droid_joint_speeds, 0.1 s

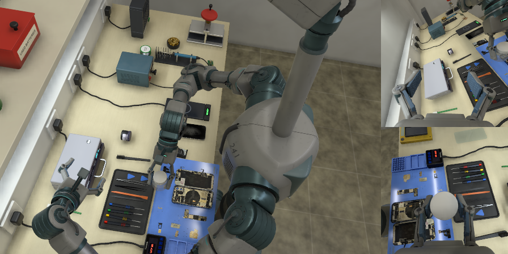R joints 58 27 -70 131 -117 73 2, 315 74 106, 0 62 -78, 100 0 0, 51. L joints 47 37 -18 99 -77 87 -73, 516 153 232, 4 -88 -48, -91 17 -38, 96. Torso joints 284. Camera 191 540 1165, 6 -56 -83, -97 -23 9

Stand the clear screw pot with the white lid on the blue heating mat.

[-0.08, -0.37, -0.26, -0.16, -0.12, -0.06, -0.20, 0.57, 0.00, 0.00, 0.00, 0.01, 0.00, 0.00, 0.01, 0.00, 0.000]
